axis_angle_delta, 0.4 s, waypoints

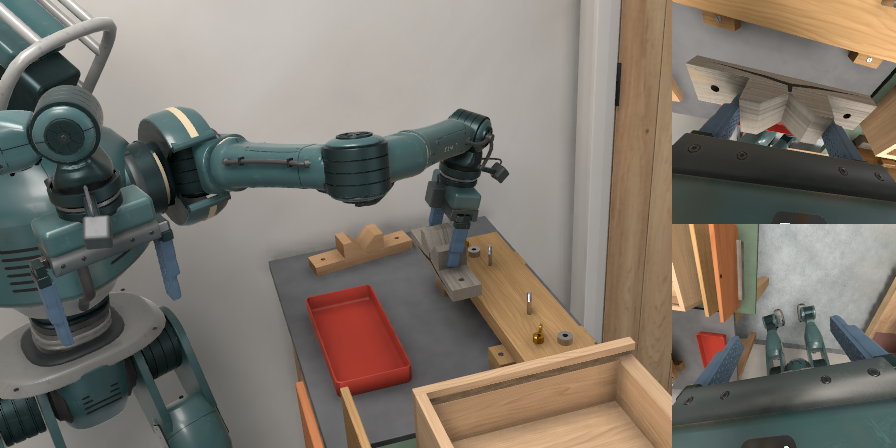R 416 -26 427, 0 0 -100, 0 -100 0, 110. L 226 574 176, -9 -24 -97, 93 -37 0, 90. Base. Camera 1158 -198 882, -75 46 -47, 56 82 -11

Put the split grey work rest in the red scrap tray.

right position: 0.0 0.0 -0.1; rotation: 0.93 -0.37 0.06 0.1
left position: -4.4 -8.9 -1.9; rotation: 0.00 1.00 0.06 0.2; gripper: 8.0
base: 0.0 0.0 0.0
